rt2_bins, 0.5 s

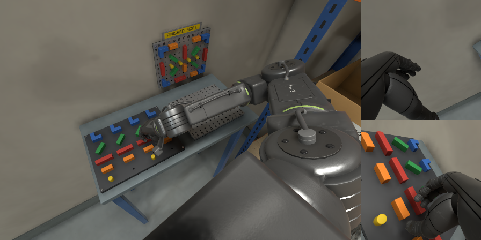R 414 -158 948, 1 0 -100, 94 34 1, 30, tips 12 18 104, 20 61 105, 5 60 105, -8 34 55, -17 33 50. L 460 220 1209, 0 0 -100, -100 0 0, 81, tips 13 10 103, 18 -89 104, 3 -90 105, -11 -90 102, -24 -88 86. Base. Head -38 53. Camera 111 -46 1480, 47 -38 -80, -62 -78 0

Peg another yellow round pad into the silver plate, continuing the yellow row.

0 122 212 127 129 130 156 158 128 128 128 128 128 128 128 128 128 128 128 128 128 128 128 128 129 128 128 128 128 0 128 128 128 128 128 128 128 128 128 128 128 128 128 128 128 128 128 128 128 128
